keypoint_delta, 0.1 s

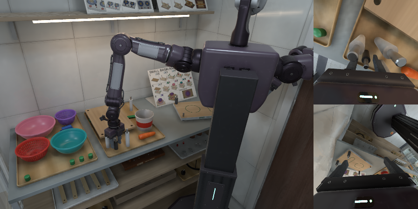R 645 524 1130, -38 91 17, -41 0 -91, 110. L -217 780 953, 0 100 0, 60 0 80, 44. Base. Camera 823, 1 48 88, 100 -2 0

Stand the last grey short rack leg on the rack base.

R500500500 L501506500474501468522501532 B500500500
